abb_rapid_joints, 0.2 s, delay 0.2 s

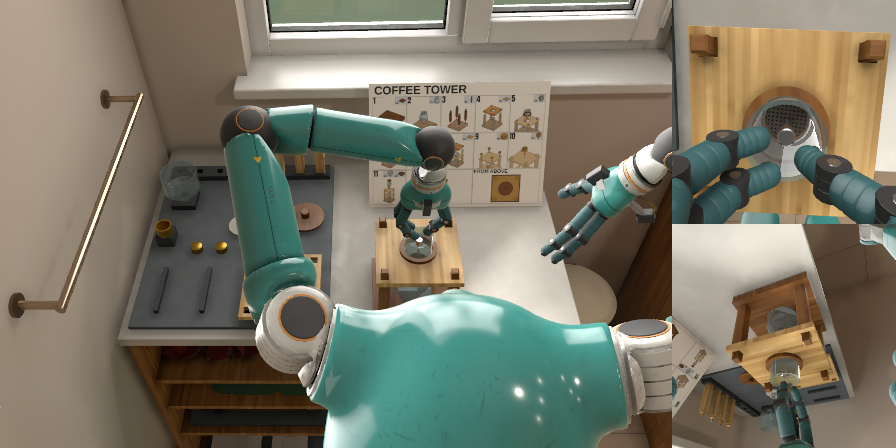R joints 61 86 -21 131 -61 76 79, 328 -171 1134, 14 53 -84, -97 24 0, 126, tips 0 -75 146, 12 74 147, -12 74 147. L joints 110 50 -85 116 -81 81 2, 387 63 1027, 13 4 -99, 8 -100 -3, 11, tips 0 15 146, 12 -16 147, -12 -9 145. Torso joints 485. Base. Camera -471 95 1971, 67 10 -74, 11 -99 -4
T_ROB_R: MoveAbsJ [61.2,86.3,-21.4,130.7,-61.0,76.0,78.7], vmax, fine, tool0;
T_ROB_R: g_MoveTo 126.1;
T_ROB_R: Set_thumb [0.0,-74.9,145.6];
T_ROB_R: Set_index [11.5,73.7,146.7];
T_ROB_R: Set_middle [-11.5,73.7,146.7];
T_ROB_L: MoveAbsJ [110.3,49.6,-84.9,115.5,-81.3,80.7,2.3], vmax, fine, tool0;
T_ROB_L: g_MoveTo 10.6;
T_ROB_L: Set_thumb [0.0,15.0,145.7];
T_ROB_L: Set_index [11.5,-16.4,147.0];
T_ROB_L: Set_middle [-11.5,-9.0,145.0];
Set_torso [484.7];
Set_base [0.0,0.0,0.0];

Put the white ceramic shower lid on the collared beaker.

T_ROB_R: MoveAbsJ [61.2,86.5,-21.2,130.8,-60.8,76.0,78.6], vmax, fine, tool0;
T_ROB_L: MoveAbsJ [108.1,58.2,-85.4,112.1,-78.7,81.4,-9.9], vmax, fine, tool0;
T_ROB_L: g_MoveTo 39.1;
T_ROB_L: Set_thumb [0.0,27.9,145.7];
T_ROB_L: Set_index [11.5,-27.1,147.0];
T_ROB_L: Set_middle [-11.5,-27.8,146.6];
